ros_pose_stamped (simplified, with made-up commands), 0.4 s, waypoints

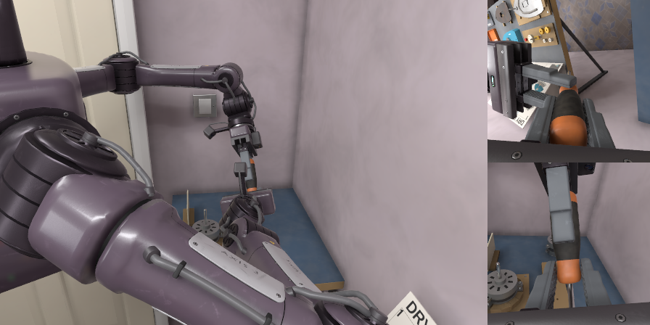R 495 18 286, 66 70 -27, 75 -61 24, 26. L 510 48 312, -27 -66 -70, 60 46 -66, 29. Base. Camera 48 -554 707, 54 73 -42, 81 -59 1
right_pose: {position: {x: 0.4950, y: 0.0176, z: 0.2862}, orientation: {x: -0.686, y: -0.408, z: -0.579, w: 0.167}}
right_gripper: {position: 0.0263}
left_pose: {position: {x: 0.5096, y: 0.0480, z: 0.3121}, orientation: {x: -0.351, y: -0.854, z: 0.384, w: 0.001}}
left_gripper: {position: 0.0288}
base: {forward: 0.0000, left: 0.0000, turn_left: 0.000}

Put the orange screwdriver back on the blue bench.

right_pose: {position: {x: 0.4947, y: 0.0178, z: 0.2868}, orientation: {x: -0.685, y: -0.408, z: -0.580, w: 0.167}}
right_gripper: {position: 0.0000}
left_pose: {position: {x: 0.5094, y: 0.0475, z: 0.3116}, orientation: {x: -0.351, y: -0.854, z: 0.384, w: 0.000}}
left_gripper: {position: 0.0498}
base: {forward: 0.0001, left: 0.0000, turn_left: 0.000}
